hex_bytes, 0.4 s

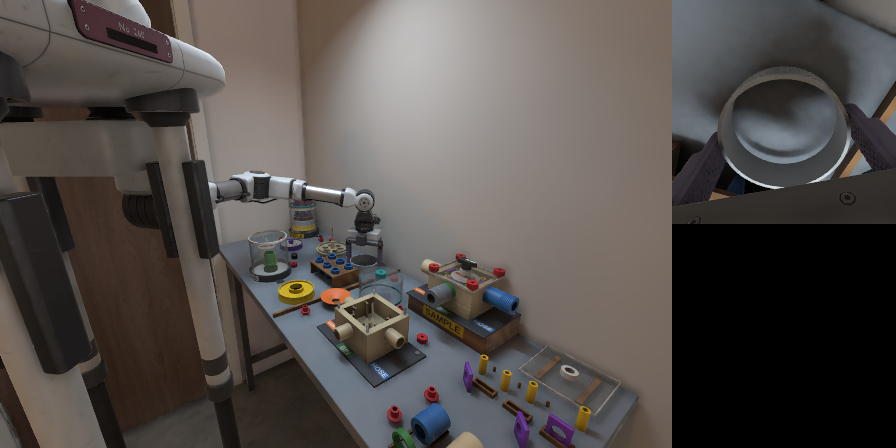R 90 457 979, 0 100 0, 93 0 -38, 99. Base. Camera 491, -1 31 95, 100 2 0

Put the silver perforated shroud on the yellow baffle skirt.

6AD73349580080080022E800800800
